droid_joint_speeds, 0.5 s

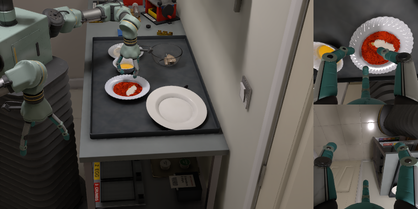R joints 108 60 -87 113 -122 131 97, 419 -318 230, 0 0 -100, 0 100 0, 142, tips 0 -82 147, 71 41 147, -71 41 147. L joints 58 75 -52 128 -137 126 -26, 353 375 89, 0 2 -100, 85 -53 -1, 61, tips 0 39 147, 33 -19 147, -33 -19 147. Torso joints 381. Base. Camera 1189 -1068 1108, -35 73 -59, 89 45 3

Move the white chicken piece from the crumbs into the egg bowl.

[0.00, 0.00, 0.00, 0.00, 0.00, 0.00, 0.00, 0.00, 0.000, 0.000, 0.000, 0.000, 0.000, 0.000, 0.000, 0.000, 0.000, -0.07, -0.12, 0.03, -0.01, -0.11, 0.05, 0.49, 0.55, 0.000, 0.000, 0.000, 0.000, 0.000, 0.000, -0.002, -0.001, 0.000, 0.000, 0.000, 0.000, 0.000]
